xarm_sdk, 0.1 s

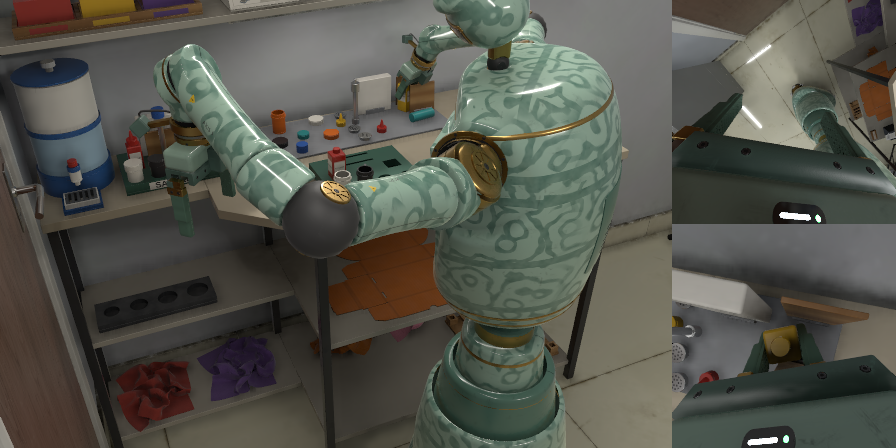R 460 -689 62, 44 -18 -88, -36 -93 1, 35. L 413 410 324, 0 0 -100, 0 -100 0, 110. Base. Camera -135 1150 889, 34 -76 -56, -92 -39 -3
right.set_servo_cartesian([459.8, -688.6, 61.8, 179.2, -28.7, -20.8])
right.set_gripper_position(272)
left.set_servo_cartesian([412.5, 409.9, 324.0, 180.0, 0.0, 0.1])
left.set_gripper_position(850)
base.move(0.0, 0.0, 0.0)

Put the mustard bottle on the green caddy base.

right.set_servo_cartesian([459.1, -688.5, 64.9, 179.2, -28.7, -20.8])
right.set_gripper_position(254)
left.set_servo_cartesian([412.4, 409.9, 324.0, 180.0, 0.0, 0.1])
